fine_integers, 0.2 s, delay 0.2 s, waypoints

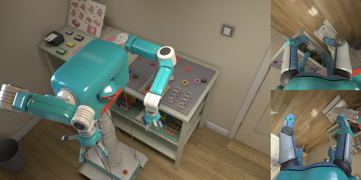R 317 -385 509, 0 0 -100, 0 100 0, 126, tips 0 -73 123, 72 0 123, 0 72 123, -72 0 123. L 415 -54 306, 0 0 -100, 0 -100 0, 52, tips 0 33 123, 33 0 123, 0 -33 123, -33 0 123. Base. Camera 757 -707 1443, -36 55 -75, 85 52 -3
31658,-38545,50922,-4,-31395,-9,12610,0,-7255,12322,7237,0,12328,0,7237,12328,-7238,0,12328,41541,-5422,30636,31405,3,-22,5239,0,3318,12321,3262,0,12304,0,-3261,12305,-3260,0,12304,0,0,0

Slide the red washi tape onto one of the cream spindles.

31546,-38516,50965,-1,-31413,-8,12610,0,-7253,12323,7235,0,12329,0,7235,12329,-7235,0,12329,41477,-5401,30643,31404,1,-3,5321,0,3401,12345,3324,0,12336,0,-3323,12336,-3324,0,12336,-8902,0,0
